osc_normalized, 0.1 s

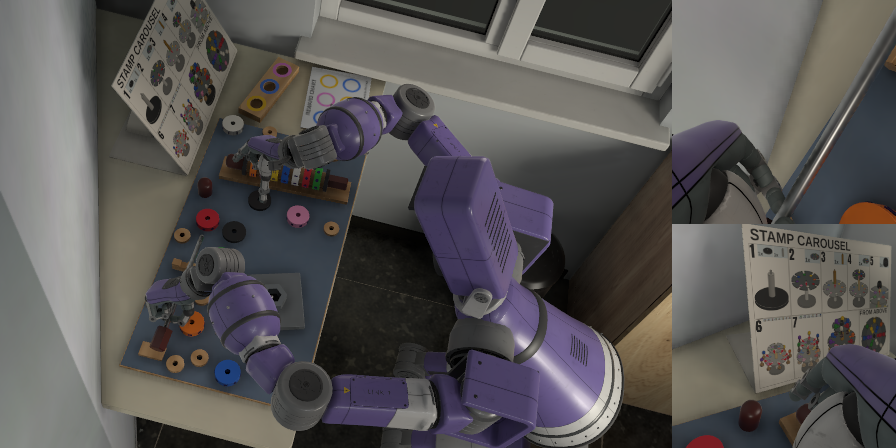R 620 -199 164, 24 24 -94, 70 -71 0, 72, tips 15 -12 123, 15 106 124, 6 44 74, -10 40 66. L 699 123 58, -3 40 -91, -99 10 8, 0, tips 18 -35 106, 19 -55 108, 6 -45 63, -10 -43 56. Base. Camera 390 740 1539, 2 -54 -84, -97 -21 12

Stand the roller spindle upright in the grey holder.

[0.000, 0.000, 0.000, 0.000, 0.000, 0.000, -0.49, 0.000, 0.000, 0.000, 0.000, 0.000, 0.000, 0.000, 0.000, 0.000, 0.000, 0.000, 0.000, -0.062, -0.043, 0.028, -0.105, 0.036, -0.041, 1.00, 0.000, 0.000, 0.000, 0.000, 0.000, 0.000, 0.000, 0.000, 0.000, 0.000, 0.000, 0.000, 0.000, 0.000, 0.000]
